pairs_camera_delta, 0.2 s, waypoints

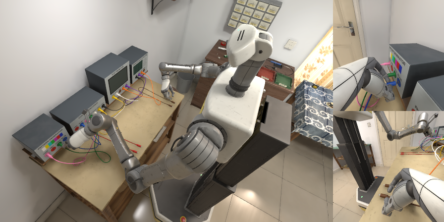R 44 -105 1360, 46 75 47, -45 66 -61, 6, tips 17 34 122, 19 67 124, 7 47 80, -11 44 71. L -515 164 918, -66 29 69, 44 -60 67, 0, tips 18 -40 123, 19 -62 124, 7 -48 68, -11 -46 61. Base. Camera 1744, 13 -64 -76

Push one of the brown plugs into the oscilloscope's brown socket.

R: position x=+0 y=+0 z=+0 grip=-1 thumb thumb_x=+1 thumb_y=+0 thumb_z=+0 index index_x=+0 index_y=+0 index_z=+0 middle middle_x=+0 middle_y=+0 middle_z=-1 ring ring_x=-1 ring_y=+0 ring_z=+0 | L: position x=-4 y=-2 z=+1 thumb thumb_x=+1 thumb_y=-5 thumb_z=-2 index index_x=+0 index_y=+6 index_z=-3 middle middle_x=+0 middle_y=+0 middle_z=+0 ring ring_x=+0 ring_y=+0 ring_z=+0 | base forward=+0 left=+0 turn_left=+0.0
